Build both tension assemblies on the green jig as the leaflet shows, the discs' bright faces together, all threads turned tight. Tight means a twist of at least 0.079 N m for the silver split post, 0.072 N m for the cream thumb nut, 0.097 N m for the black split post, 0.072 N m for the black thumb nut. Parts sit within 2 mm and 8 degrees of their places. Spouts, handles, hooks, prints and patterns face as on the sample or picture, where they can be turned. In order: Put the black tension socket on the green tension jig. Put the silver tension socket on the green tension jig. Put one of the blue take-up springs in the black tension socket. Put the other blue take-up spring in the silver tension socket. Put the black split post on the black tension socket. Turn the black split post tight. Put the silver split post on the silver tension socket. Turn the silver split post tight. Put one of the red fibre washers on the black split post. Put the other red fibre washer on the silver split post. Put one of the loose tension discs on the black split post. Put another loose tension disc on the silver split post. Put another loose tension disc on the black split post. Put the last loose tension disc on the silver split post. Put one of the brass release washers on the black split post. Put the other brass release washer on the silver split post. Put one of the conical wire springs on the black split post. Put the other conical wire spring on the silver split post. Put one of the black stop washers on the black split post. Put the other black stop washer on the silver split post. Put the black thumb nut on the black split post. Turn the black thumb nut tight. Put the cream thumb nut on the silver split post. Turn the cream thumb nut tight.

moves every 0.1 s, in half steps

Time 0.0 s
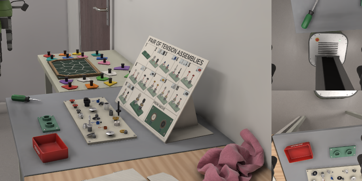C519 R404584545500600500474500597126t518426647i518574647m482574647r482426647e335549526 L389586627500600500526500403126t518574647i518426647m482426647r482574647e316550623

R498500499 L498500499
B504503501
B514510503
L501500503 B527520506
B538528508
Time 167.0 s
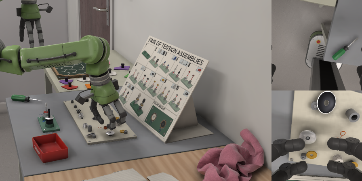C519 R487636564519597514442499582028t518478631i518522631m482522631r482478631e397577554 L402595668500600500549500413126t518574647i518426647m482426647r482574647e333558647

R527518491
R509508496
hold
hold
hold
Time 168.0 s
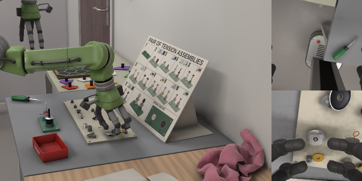C519 R490639563520597514442500582028t518478631i518522631m482522631r482478631e400576553 L402595668499600500549500413126t518574647i518426647m482426647r482574647e333558647

R497508501
R497506501
hold
R498500499
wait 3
Rt500505500i500495500m500495500r500505500
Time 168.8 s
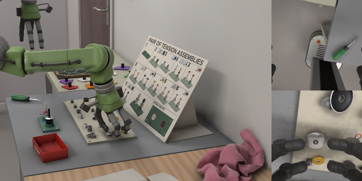C519 R490641563520597514442500582028t518478631i518522631m482522631r482478631e400577553 L402595668499600500549500413126t518574647i518426647m482426647r482574647e333558647

hold
Rt500505500i500495500m500495500r500505500
Rt500498500i500499500m500495500r500506500
Rm500495500r500505500
Ri500500499m500495499r500506499
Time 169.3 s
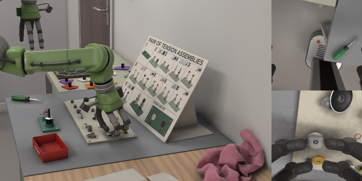C519 R489641563520597514442500582023t518479631i518518631m482514631r482487631e400577553 L402595668499600500549500413126t518574647i518426647m482426647r482574647e333558647

Rm500494500r500506500
Rm500495500r500505500
Rm500495500r500505500
Rm500495500r500505500
Rt500503500i500499500m500499500r500501500
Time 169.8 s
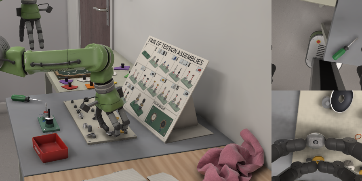C519 R490641563520597514442500582023t518479631i518519630m482508631r482493631e400577553 L402595668499600500549500413126t518574647i518426647m482426647r482574647e333558647

Rt500506499i500496499m500497498r500503498
Ri500498500m500497499r500502499
Rt500503499i500498499m500497499r500503499
R497498501t500503499i500495498m500495498r500505498
R497496501r500505497
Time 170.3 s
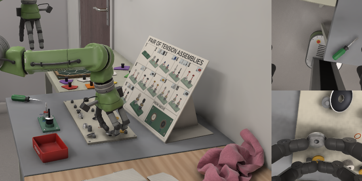C519 R489640563520597514442500582019t518483631i518518630m482507631r482494631e400577553 L402595668500600500549500413126t518574647i518426647m482426647r482574647e333558647

R496488502
R492478505
R481468512500498500500i500497498m500497498r500503498
R465460519500496500500
R443458528500494500500
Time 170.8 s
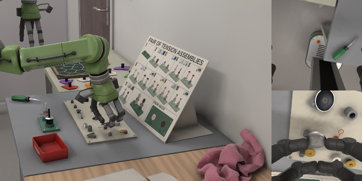C519 R484633566520597514441500581019t518483631i518518630m482507631r482494631e396577554 L402595668499600500549500413126t518574647i518426647m482426647r482574647e333558647

R425458538500494500500i500497499
R410464548500492500500
R402472553500490500500
R398482555501490503500i500496498m500496498r500504498
R397490557501490503500t500504498i500494498m500495498r500506498
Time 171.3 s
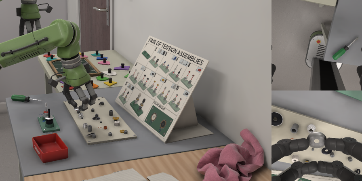C519 R461626579519597515435501576019t518483631i518518630m482507631r482494630e377581555 L402595669499600500549500413126t518574647i518426647m482426647r482574647e333558647

R398498555501492503500
R399500553502492501500
R408500547502492501500r500505497
R421500541500492500500
R442502530500494500500
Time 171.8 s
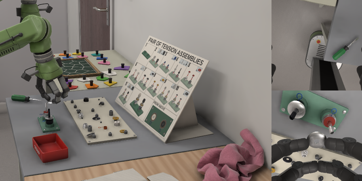C519 R438626592518597516430501571019t518483631i518518631m482507631r482495631e359582551 L402595669499600500549500413126t518574647i518426647m482426647r482574647e333558647

R462504519502496501500
R479502511i500495498
Rt500503499m500495498r500504498
hold
hold
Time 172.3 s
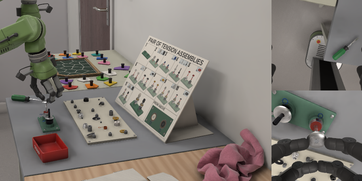C519 R434626594517597517429500571019t518483631i518518631m482507631r482495631e356582549 L402595669499600500549500413126t518574647i518426647m482426647r482574647e333558647

R500502500
R500504500
R501504498
R501504498
R500504500
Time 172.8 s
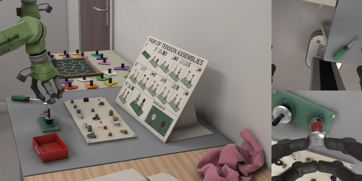C519 R434627594517597517429500571019t518483631i518518631m482507631r482495631e356582549 L402595669500600500549500413126t518574647i518426647m482426647r482574647e333558647

R498504499
R498506499
R498506499
R497504501
R497506501
